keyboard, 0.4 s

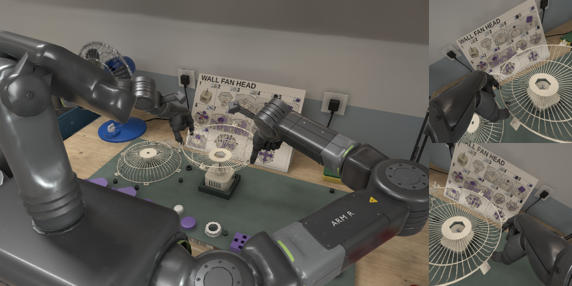R 121 531 746, -21 97 10, 41 0 91, 32, tips 15 14 125, 15 79 125, 6 44 74, -10 40 66, -21 39 60. L -93 530 839, 23 97 -9, -41 1 -91, 32, tips 15 -14 124, 15 -79 125, 6 -43 74, -10 -40 66, -21 -39 59. Base. Camera 714, 0 55 83, 100 1 0

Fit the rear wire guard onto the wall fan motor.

R> f37 w1 x1 L> f36 x1 index 0 0 1
